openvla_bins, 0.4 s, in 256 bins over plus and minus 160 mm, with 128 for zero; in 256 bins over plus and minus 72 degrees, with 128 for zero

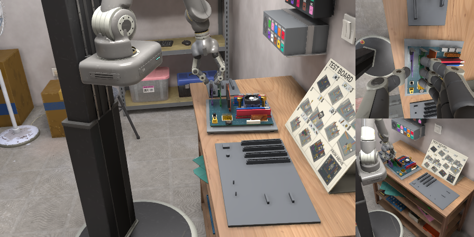R 139 -170 1564, 22 87 43, 97 -17 -15, 21, tips 0 -23 176, 30 21 178, 0 21 178, -30 21 178. Base. Camera 717, -7 -89 -46

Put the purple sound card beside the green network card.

103 91 108 129 124 136 117 128 116 128 128 140 128 128 140 128 128 140 128 128 128 128
